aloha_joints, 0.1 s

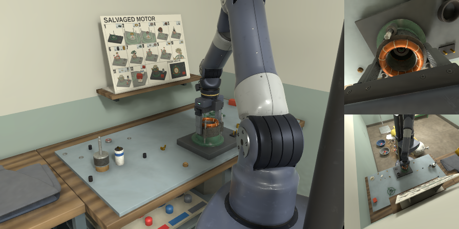R joints 52 40 89 0 51 -33, 340 -358 90, 0 0 -100, -33 -94 0, 92. Torso joints 534. Base. Camera -30 577 514, 46 -82 -35, -87 -49 0
[0.906, 0.695, 1.554, -0.001, 0.892, -0.569, 0.84, 0.534, 0.000, 0.000, 0.000]

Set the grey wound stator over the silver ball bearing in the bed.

[0.906, 0.686, 1.555, -0.001, 0.897, -0.569, 0.74, 0.535, 0.000, 0.000, 0.000]
